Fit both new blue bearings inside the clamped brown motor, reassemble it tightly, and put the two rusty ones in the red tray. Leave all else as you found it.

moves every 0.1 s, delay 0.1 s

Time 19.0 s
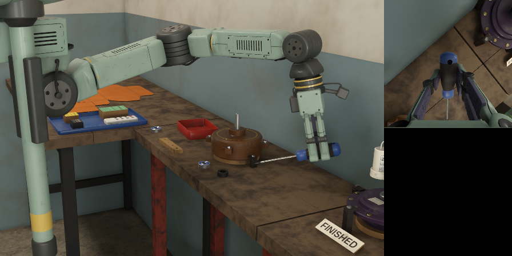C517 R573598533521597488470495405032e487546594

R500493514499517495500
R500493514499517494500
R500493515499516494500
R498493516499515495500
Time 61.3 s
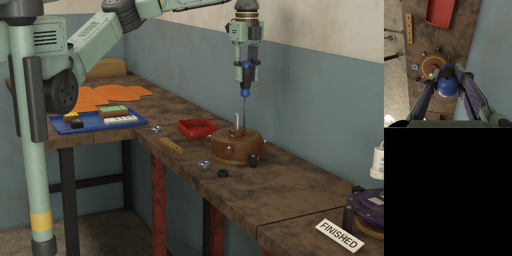C517 R536568604500600498584501555030e449527619

hold
R501498500
R501495500500505500500
R500495500500525500500
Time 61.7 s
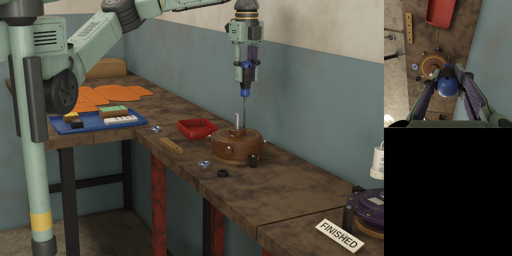C517 R536567605500600498583501555030e449527619

R500497500500546500500
R501500501500555500500
R501500501500557500500
R501500500500559500500
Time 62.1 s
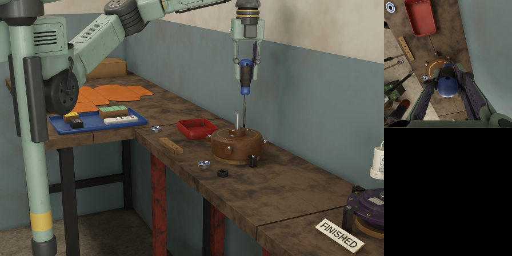C517 R536566605499600498600501502030e451529619

R501500499500558500500e508513501
R501500500500558500500
R501500500500558500500
R500500499500558500500e500497499
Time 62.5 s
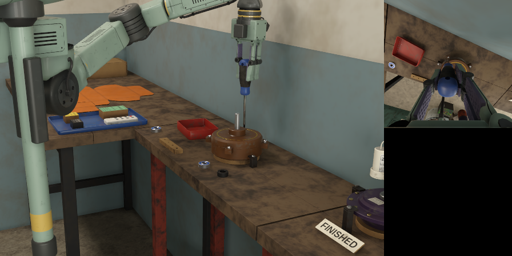C517 R537566605497600499566501425030e454535620

R500500499501558500500
R500499499500559500500
R500500499499558500500e499501501
R500500499500557500500e497495500
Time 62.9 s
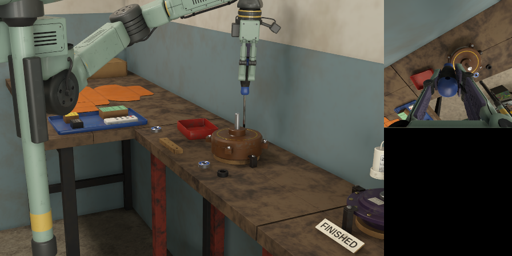C517 R537566604498600502485501401030e454535620

R499499499500558500500
R500500499500557500500
R500501500500558500500e496498501
R499500500500558500500
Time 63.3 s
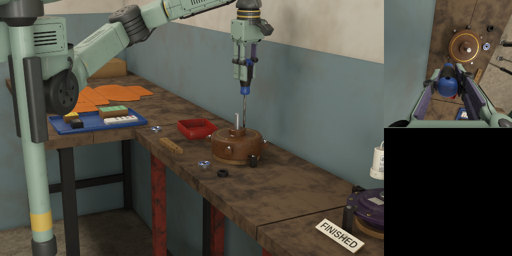C517 R537566604500600503415501447030e454536621

R498498500500558500500
R499500500500559500500e497500502
R500500500500558500500e496496501
R499499500500558500500
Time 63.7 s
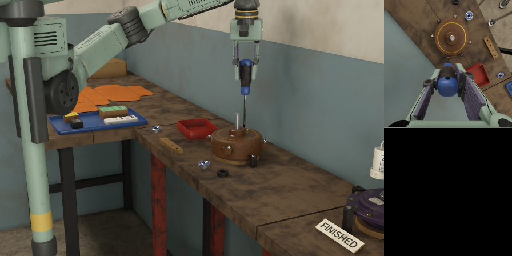C517 R536566604502600502405501530030e452535622

R499500500500553500500e500504502
R500504500500534500500e498498500
R500506500500508500500e496493499
R500504500500478500500
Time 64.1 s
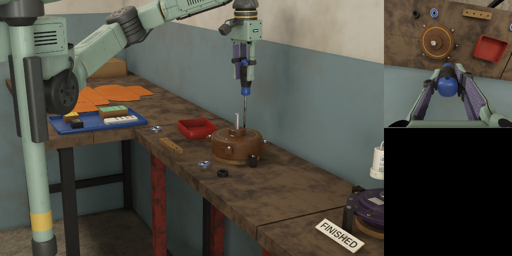C517 R536567604503600500448501585030e451536622

R500501500500455500500
R501501500500444500500
R501502500500442500500e501494497
R501502500500443500500
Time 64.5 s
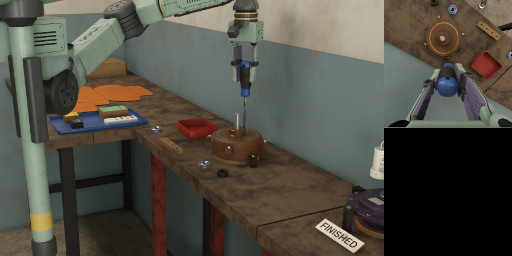C517 R536568604502600501411502545030e449531621

R501502500500443500500
R501502501500441500500
R501502501500441500500
R501502501500443500500e502497497
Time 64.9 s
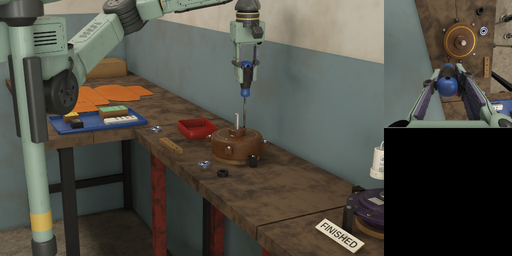C517 R536568604501600503408502462030e450527619

R501502501500442500500
R500502501500441500500e501496497
R500502501500442500500e501503501
R500502501500443500500
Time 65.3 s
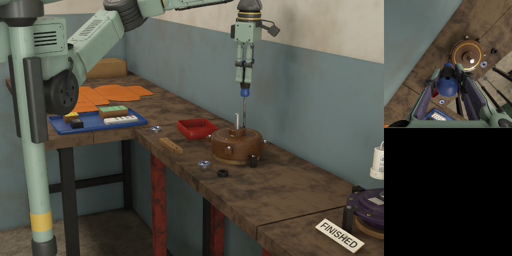C517 R537567604498600502469501405030e450525617

R500502501500442500500e500499500
R500502500500441500500e500503502
R500502500500442500500
R499502501500442500500e500503502
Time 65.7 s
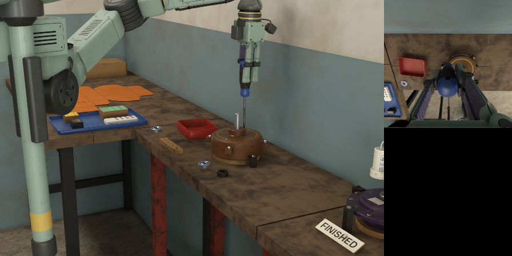C517 R536567605497600500552501415030e451525617

R499502500500442500500
R499502500500443500500e497500502
R499502500500443500500e498505504
R500502500500443500500e499504503
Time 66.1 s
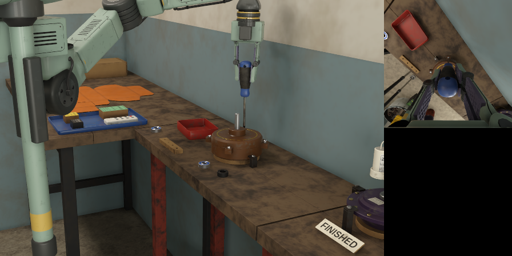C517 R536567605499600498599501485030e449525618

R500502500500446500500e497502502
R500502500500467500500
R500502500500487500500
hold
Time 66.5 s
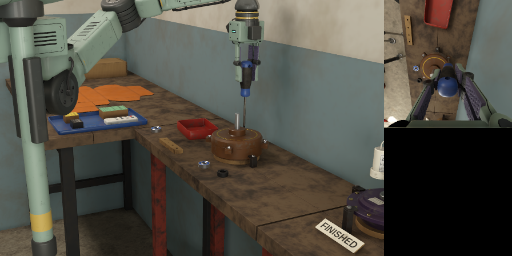C517 R536567604500600497585501553030e448526618

hold
R500498500
R500495500500505500500
R500495500500525500500
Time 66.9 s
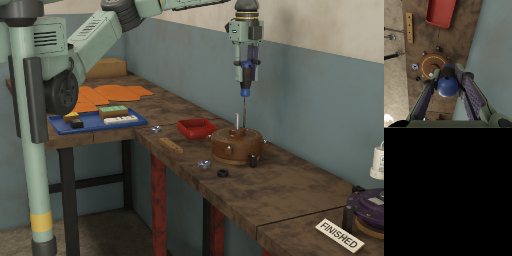C517 R536567604500600497583501555030e448525618

R501498500500546500500
R501500501500556500500
R501500501500557500500
R501499500500558500500
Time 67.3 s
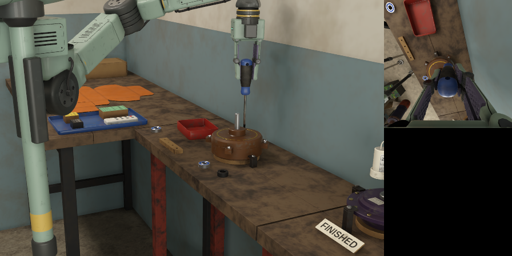C517 R536566605499600498600501502030e451529619

R501500499500558500500
R501500499500558500500e507512502
R500500500500559500500
R500500500500558500500e502504501
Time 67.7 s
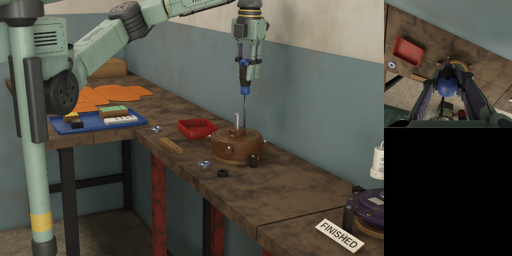C517 R537566605497600499566501425030e454533620

R500500499500558500500e499497499
R500499498500557500500
R500500499500559500500
R500500499500557500500e498499501
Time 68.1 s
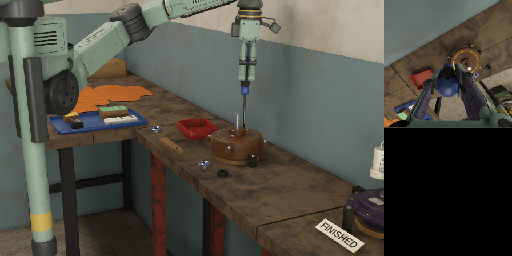C517 R536566604498600502485501401030e454534620

R500500499500559500500e496497501
R500499499500558500500
R500500500500558500500e497505503
R499500500500557500500e495497501
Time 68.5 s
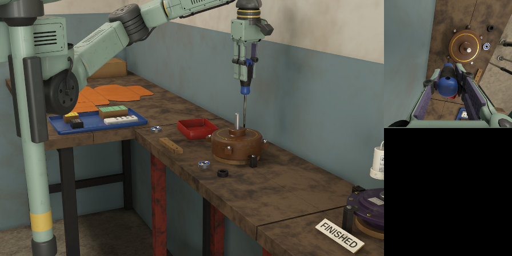C517 R537566604500600503415501447030e453535621

R499499500500558500500
R499499500500558500500
R499501500500558501500e497498501
R499501500500557501500
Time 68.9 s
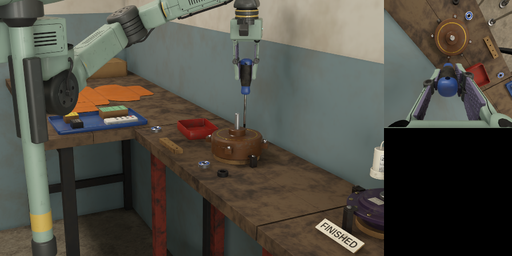C517 R536566604502600502405502531030e452536622

R499499500500553500500
R500503500500533500500
R500506500500508500500
R500504500500478500500
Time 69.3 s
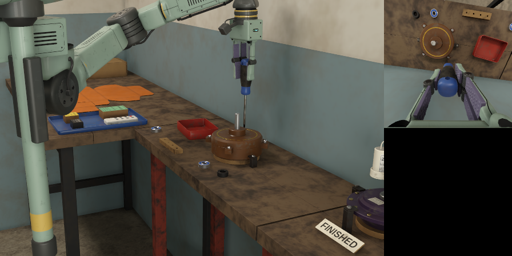C517 R536567604502600500448501585030e452537622

R500501500500455500500
R501501500500444500500
R501501500500442500500
R501501500500441500500
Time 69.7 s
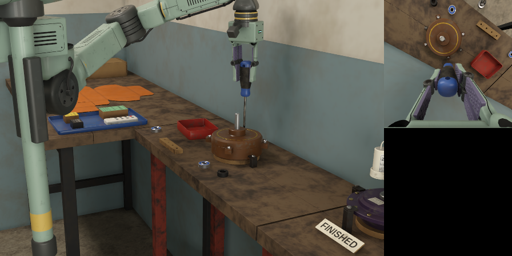C517 R536567604502600501412501547030e451535622

R501501500500442500500
R501501501500442500500
R501502501500443500500
R501502501500443500500
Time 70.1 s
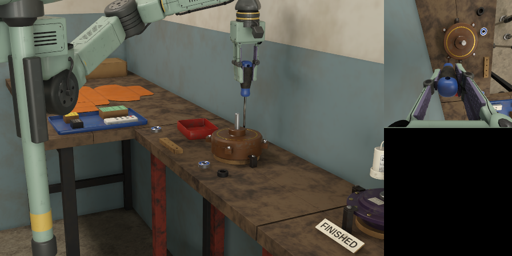C517 R536567604500600503408501461030e451530620

R500502500500441500500
R500502501500442500500
R500501501500442500500e502501500
R500501501500441500500
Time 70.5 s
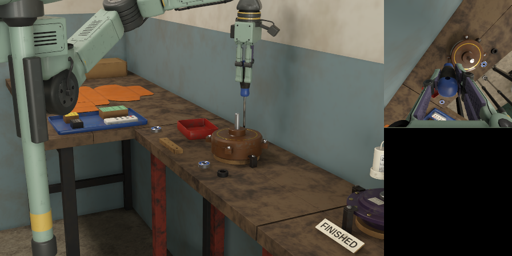C517 R537567604499600502468501405030e450525617

R500501500500442500500e501500500
R500501500500443500500e501504502
R500502500500442500500
R499502501500442500500e498501501
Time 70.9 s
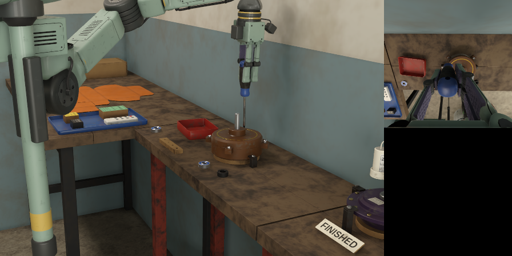C517 R536567605498600500552501415030e451526618

R499501500500442500500e498502502
R499501500500442500500e498499501
R500501500500442500500e498503503
R499501500500441500500e498504504
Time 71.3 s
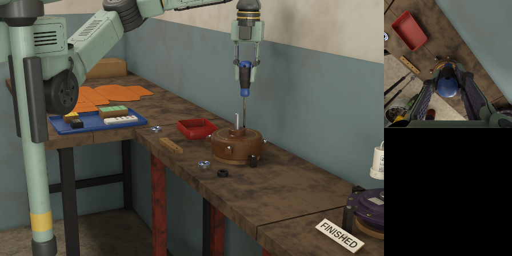C517 R536567605498600498599501484030e449525618

R500501500500445500500
R500502500500466500500
hold
R500502500
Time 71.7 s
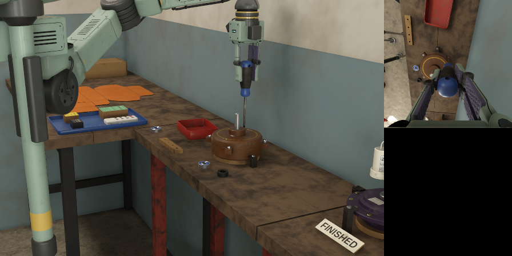C517 R536567605500600497584501554030e448525618

hold
R500501500
R500498500
R500495500500504500500
R500495500500524500500
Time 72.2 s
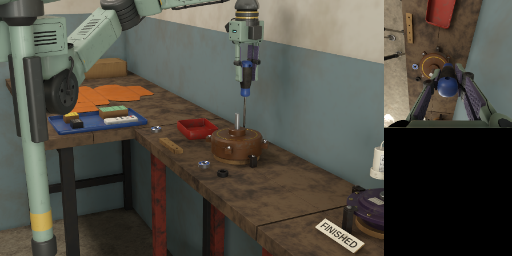C517 R536567605500600497584501555030e448524618

R501497500500546500500
R501500500500556500500
R501500500500557500500
R501500500500557500500
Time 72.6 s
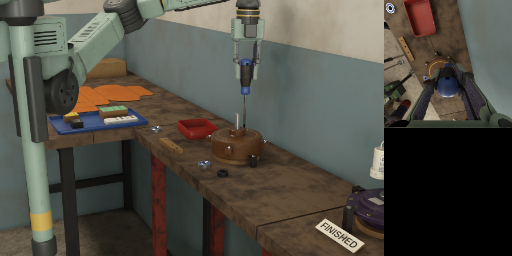C517 R536566605499600497600501501030e450528619

R501499500500558500500
R501500500500557500500
R500500500500558500500
R500500499500558500500
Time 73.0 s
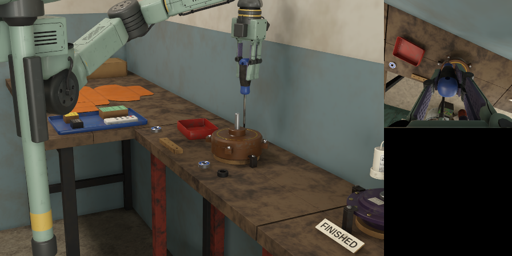C517 R537566605497600499566501425030e453532619

R500500499500559500500
R501500499500558500500e499500500
R500500499500558500500
R500499499500558500500
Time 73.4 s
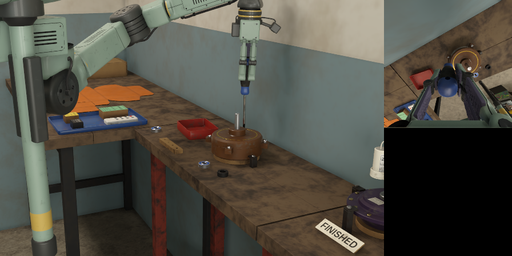C517 R537566604498600502486501401030e454534620

R500500499500559500500e497499501
R500500499500559500500
R499499500500558500500
R499500500500558500500e498505503
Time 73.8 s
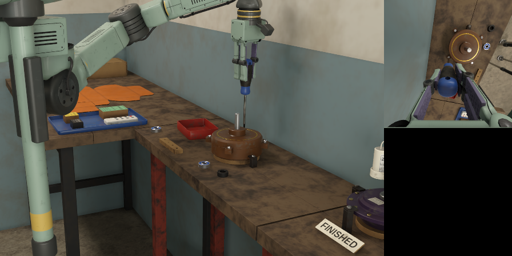C517 R537566604500600503415502447030e453535620

R499500500500557500500e495495501
R499500500500558500500
R499499500500558500500
R500500500500557501500e497498500
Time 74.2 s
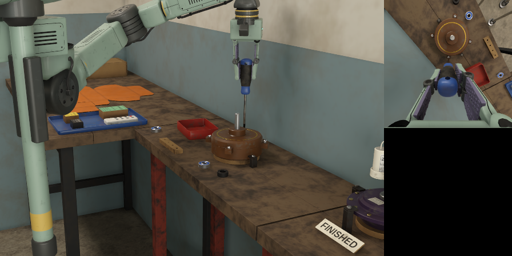C517 R536566604502600502405502530030e452535622

R499501500500554501500
R499502500500535500500
R500505500500509500500
R501505500500478500500
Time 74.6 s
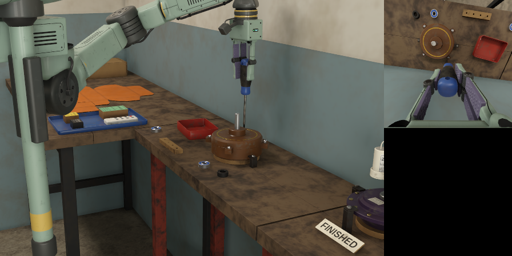C517 R536566604503600500448501586030e451536622

R501502500500455500500
R501501500500444500500
R501501500500442500500e496485495
R501501500500442500500e498490496
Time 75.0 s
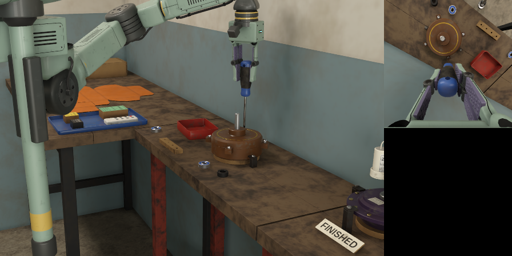C517 R536567604502600501411501546030e451534621

R501501500500442500500
R501501500500443500500
R500501501500442500500
R500501501500442500500
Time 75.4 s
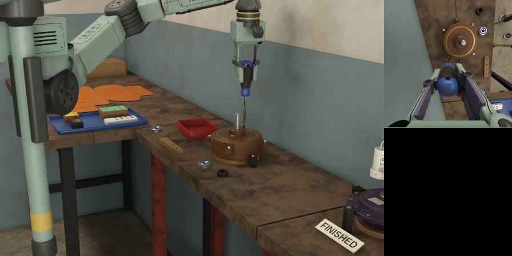C517 R537567604500600503407501463030e451529619

R500501501500442500500
R500501500500442500500e502498498
R500501500500442500500e503502500
R500501501500442500500
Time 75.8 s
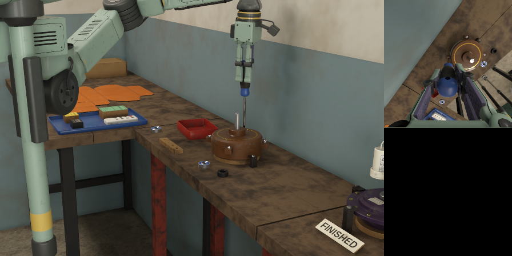C517 R537567604498600502468501405030e450525617

R500501501500442500500e502501500
R500501501500441500500
R500501500500442500500e500504502
R499501500500443500500
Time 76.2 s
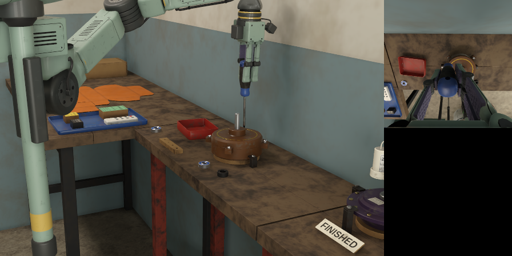C517 R536567605497600500553501415030e450525617

R499501500500443500500e497500502
R499501500500442500500e498503503
R500501500500442500500e499504503
R500501500500442500500e498503503
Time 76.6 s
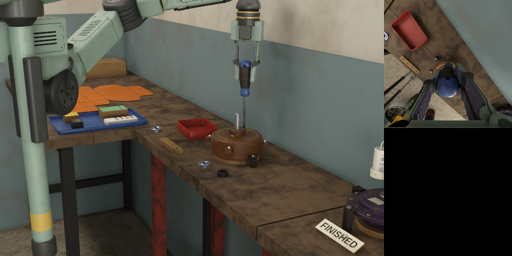C517 R536567605499600498599501484030e449526618

R499501500500446500500e498504504
R499501500500465500500
R500501500500487500500
hold
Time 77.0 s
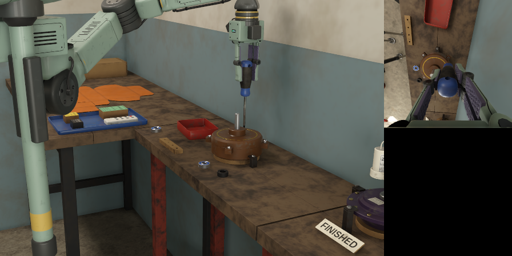C517 R536567605500600497584501553030e449527619

hold
R500498500
R500495500500505500500
R500495500500525500500
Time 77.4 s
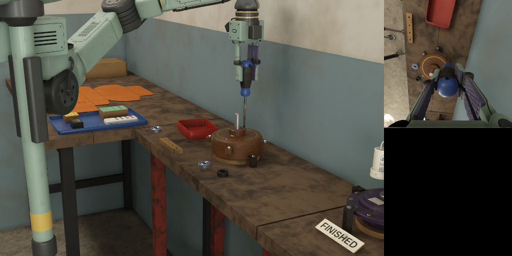C517 R536567605500600497584501555030e449526619

R501497500500546500500
R501500501500556500500
R501500501500557500500
R500500500500558500500
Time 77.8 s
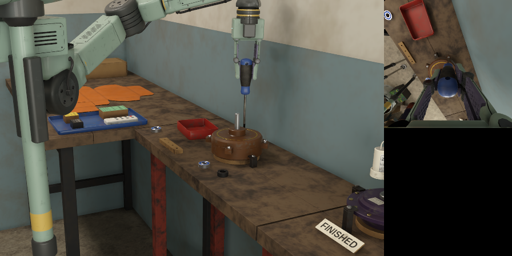C517 R536566605499600498600501491030e451529619

R501500499500559500500
R501500500501558500500
R501499500500557500500
R500499499500558500500e501501500
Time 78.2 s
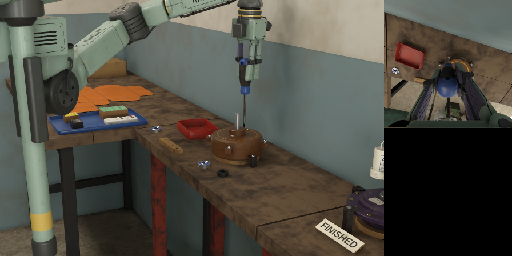C517 R536566605497600500558502418030e454533620

R500500499500558500500
R500500499500557500500
R501500499500558500500e500503501
R500500499500558500500e496493499
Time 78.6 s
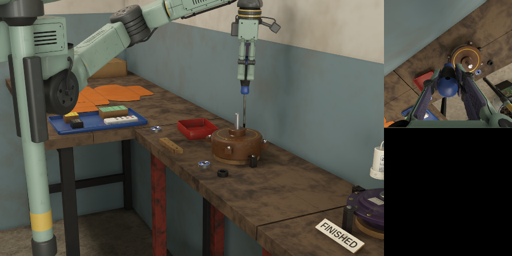C517 R537566604498600502476501403030e454535620

R499500499500559500500
R499500499500559500500
R500500500500557500500e497500502
R500500500500558501500
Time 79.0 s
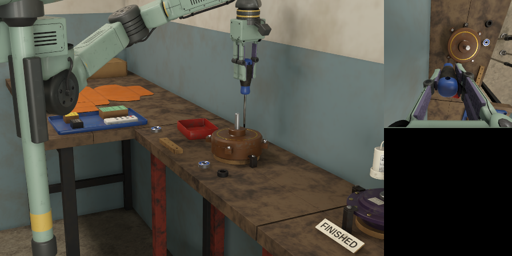C517 R536566604500600503410502456030e453535621

R499499500500558500500
R499500500500558500500e497502502
R499500500500558500500e496494500
R499499500500557501500
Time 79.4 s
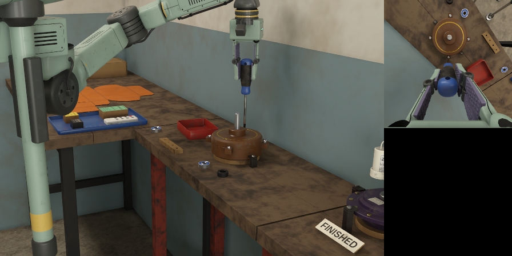C517 R536566604502600502408501540030e452536622

R499500500500554500500
R500504500500533500500e499504502
R500506500500508500500e496494500
R500503500500478500500e494486497
